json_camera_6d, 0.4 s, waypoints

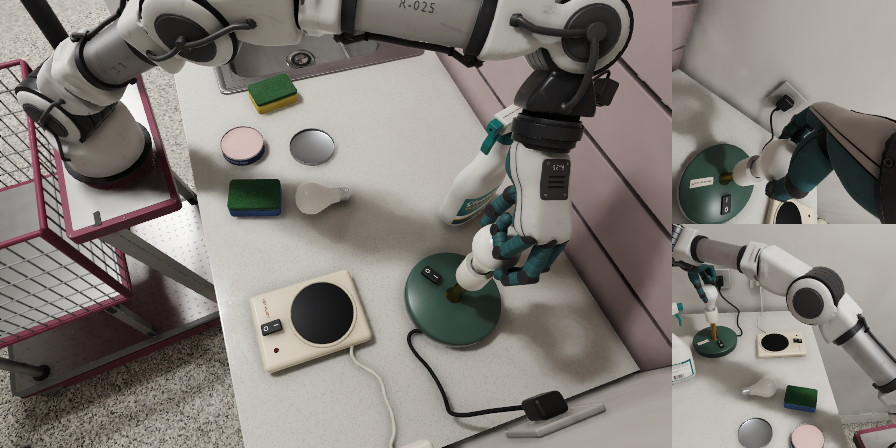R 202 27 492, -25 50 83, 17 87 -47, 55, tips 15 11 125, 24 81 125, 6 81 126, -10 40 66. Camera 657, 3 -48 -88
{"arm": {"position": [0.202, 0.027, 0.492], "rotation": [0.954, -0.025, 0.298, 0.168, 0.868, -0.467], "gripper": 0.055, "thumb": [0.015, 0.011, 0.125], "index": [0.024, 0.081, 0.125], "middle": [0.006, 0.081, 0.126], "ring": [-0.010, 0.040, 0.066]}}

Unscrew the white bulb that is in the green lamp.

{"arm": {"position": [0.202, 0.027, 0.492], "rotation": [0.656, -0.511, 0.556, 0.732, 0.609, -0.304], "gripper": 0.038, "thumb": [0.016, 0.023, 0.124], "index": [0.023, 0.077, 0.125], "middle": [0.006, 0.076, 0.125], "ring": [-0.010, 0.040, 0.063]}}
